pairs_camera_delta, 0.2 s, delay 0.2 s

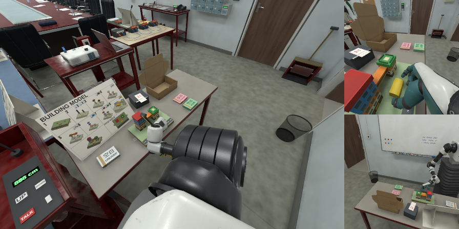R -111 63 842, -46 24 86, 66 -56 50, 43, tips 15 7 124, 15 85 126, 6 44 73, -10 41 64, -22 40 57. Base. Head -65 48. Camera 729, 0 -67 -75

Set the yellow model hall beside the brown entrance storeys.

position x=+40 y=-17 z=-73 rotation rx=+1.4 ry=-1.5 rz=+0.5 grip=-2 thumb thumb_x=+0 thumb_y=+2 thumb_z=+0 index index_x=+0 index_y=+0 index_z=+0 middle middle_x=+0 middle_y=+0 middle_z=+1 ring ring_x=+0 ring_y=-1 ring_z=+1 little little_x=+0 little_y=+0 little_z=+2 | base forward=+0 left=+0 turn_left=+0.0
